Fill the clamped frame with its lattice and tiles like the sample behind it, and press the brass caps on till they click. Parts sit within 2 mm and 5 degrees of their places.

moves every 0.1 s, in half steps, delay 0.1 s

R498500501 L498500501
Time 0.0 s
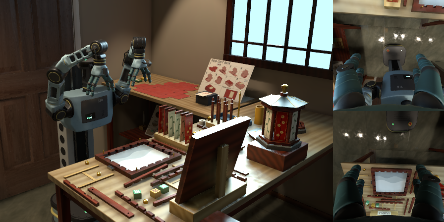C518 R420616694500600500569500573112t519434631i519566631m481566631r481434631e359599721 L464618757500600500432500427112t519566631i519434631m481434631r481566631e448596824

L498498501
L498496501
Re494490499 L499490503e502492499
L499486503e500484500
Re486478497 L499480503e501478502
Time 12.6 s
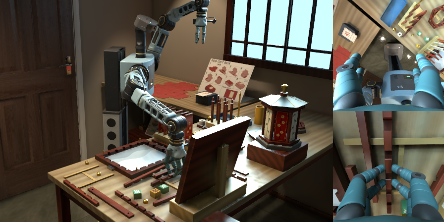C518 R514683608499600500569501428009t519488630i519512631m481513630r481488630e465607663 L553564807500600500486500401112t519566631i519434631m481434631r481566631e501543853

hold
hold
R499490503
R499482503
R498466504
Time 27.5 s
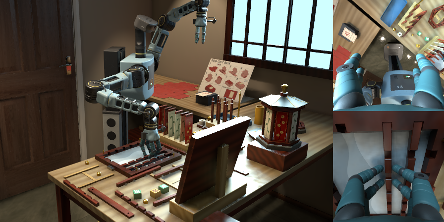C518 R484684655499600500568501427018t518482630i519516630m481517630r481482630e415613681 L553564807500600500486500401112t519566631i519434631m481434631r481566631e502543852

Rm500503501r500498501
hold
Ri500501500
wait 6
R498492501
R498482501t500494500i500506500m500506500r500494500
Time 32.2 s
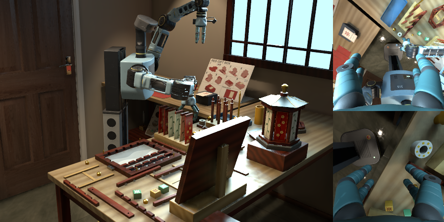C518 R537675772500600499595500470070t518457631i519543631m481543631r481458631e520614698 L553564807500600500486500401112t519566631i519434631m481434631r481566631e501543853

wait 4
R497500499
hold
hold
R499510498
R499524498
R499540498
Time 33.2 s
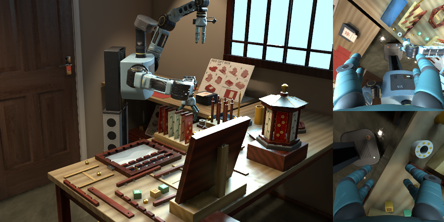C518 R536676772500600500596500470070t518457631i519543631m481543631r481458631e520615698 L553564807500600500486500401112t519566631i519434631m481434631r481566631e501543853

R500546500
R500540500502500499500
R500530500
R503516493
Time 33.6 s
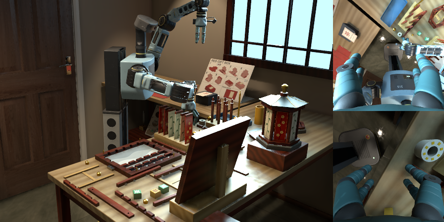C518 R537683772500600500595500470070t518457631i519543631m481543631r481458631e520618698 L553564807500600500486500401112t519566631i519434631m481434631r481566631e501543853

R508506487
R520502475
R530500466
R538500459
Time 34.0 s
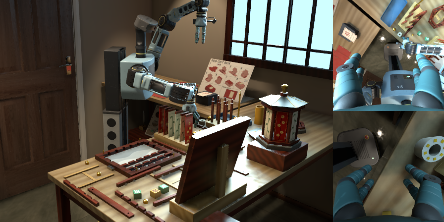C518 R538686770500600500595500470070t518457631i519543631m481543631r481458631e519619697 L553564807500600500486500401112t519566631i519434631m481434631r481566631e501543853

R540498455
R541498454
R541498454
R540498455
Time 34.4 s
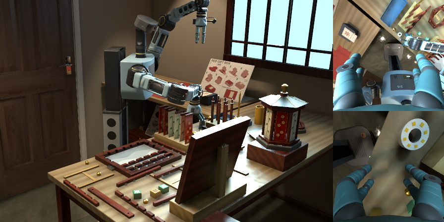C518 R545686762500600500595500470070t518457631i519543631m481543631r481458631e516618693 L553564807500600500486500401112t519566631i519434631m481434631r481566631e501543853

R538498456
R530498466
R522500476
R509496492
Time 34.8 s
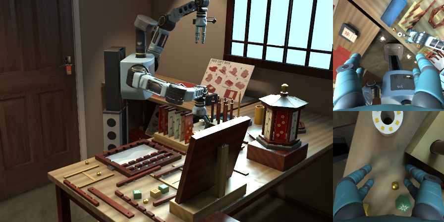C518 R552685755500600500595500470070t518457631i519543631m481543631r481458631e514618690 L553564807500600500486500401112t519566631i519434631m481434631r481566631e501543853

R498494501
hold
R493496504
R497498502
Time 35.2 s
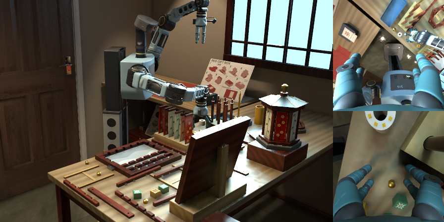C518 R553685754500600500595500470070t518457631i519543631m481543631r481458631e514617689 L553564807500600500486500401112t519566631i519434631m481434631r481566631e501543853

hold
hold
R498492501
R498484501t500506500i500494500m500494500r500506500
R498466501500498500500t500512500i500488500m500488500r500512500
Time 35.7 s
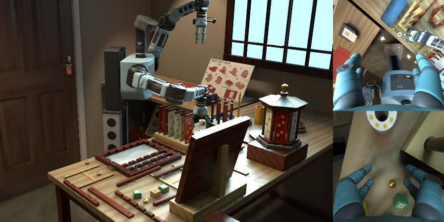C518 R553685754500600500595500470070t518457631i519543631m481543631r481458631e514617689 L553564807500600500486500401112t519566631i519434631m481434631r481566631e501543853

R498448497500496500500t500512500i500488500m500488500r500512500
R492432481500486500500t500512500i500488500m500488500r500512500e491464482
R490428459500474500500t500512500i500488500m500488500r500512500 Le503500498
R491444427500462500500t500505500i500494500m500495500r500505500
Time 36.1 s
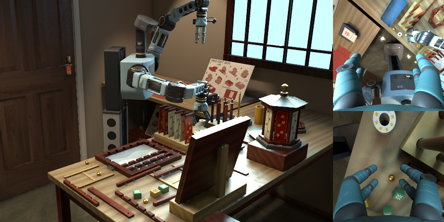C518 R553677753500600500596500473044t518470631i519531631m481531631r481469631e513614688 L553564807500600500486500401112t519566631i519434631m481434631r481566631e501543852

R502466405500454500500t500505499i500491498m500491498r500509498
R535488400498444501500t500504500i500495500m500495500r500505500
R576496407498438501500t500505499i500493498m500493498r500507498
R613498424498430501500t500511497i500485495m500485495r500515495
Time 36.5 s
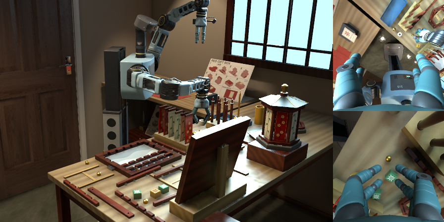C518 R554670739500600501600500499026t518479631i519521630m481521630r481479631e505609679 L553564807500600500486500401112t519566631i519434631m481434631r481566631e501542853

R636500437499426498500t500502499i500497499m500497499r500503499
R645500448499428498500t500497501i500504502m500504502r500496502
R642500455498432497500t500495502i500507503m500507503r500493503
R627502460498442497500
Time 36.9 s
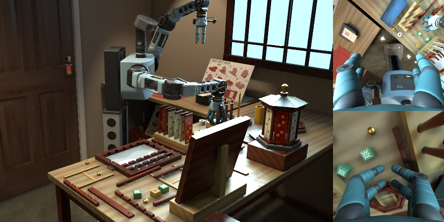C518 R576670726499600501591501540016t518483630i519515629m481515629r481485629e511610685 L553564807500600500486500401112t519566631i519434631m481434631r481566631e501543853

R610506467498454497500
R578516477498468497500
R549522487498480497500
R523522495
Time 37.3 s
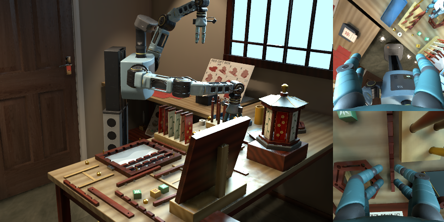C518 R596671720498600501575501566022t518480631i519519631m481519631r481481631e522611701 L553564807500600500486500401112t519566631i519434631m481434631r481566631e501542853

R507514500
R501508502
hold
hold
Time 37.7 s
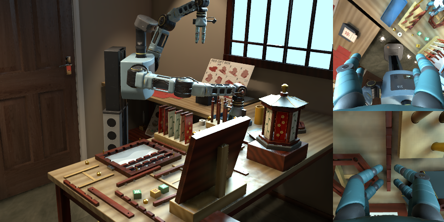C518 R599674719499600500572500569022t518480631i519519631m481519631r481481631e524613705 L553564807500600500486500401112t519566631i519434631m481434631r481566631e501542853

hold
R497512502
R497526499
R497542499
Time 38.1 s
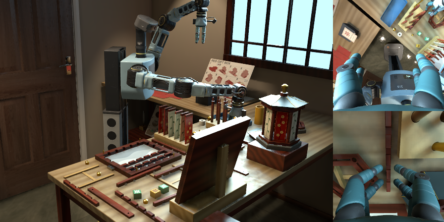C518 R599675719499600500573500569022t518480631i519519631m481519631r481481631e524613705 L553564807500600500486500401112t519566631i519434631m481434631r481566631e501542853

R497552499e503518515
R497546502
R498534501t500501500
R498518501t500504499i500493498m500493498r500507498
